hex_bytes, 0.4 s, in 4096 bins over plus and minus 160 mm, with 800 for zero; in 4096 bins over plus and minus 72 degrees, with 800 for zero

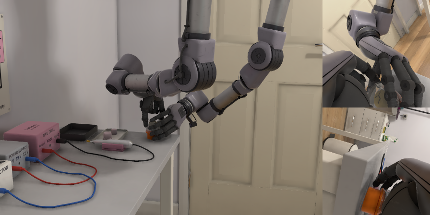R -27 436 1467, -91 40 -15, 14 -4 -99, 74, tips 15 3 124, 25 91 126, 5 92 125, -15 92 122, -37 91 108. L -28 397 1465, 0 100 1, -61 0 -79, 28, tips 12 -15 124, 23 -72 125, 5 -44 69, -11 -40 61, -27 -37 55. Base. Camera 455, 0 23 97, 100 0 0

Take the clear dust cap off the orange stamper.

80080080080080080074082792E8077F17698078008B97EE7F58B77E17F484E7DA800800800800800800DC17FD89B83980677F8478007FF7CD7FF7F37DA7FF7F07DF800800800
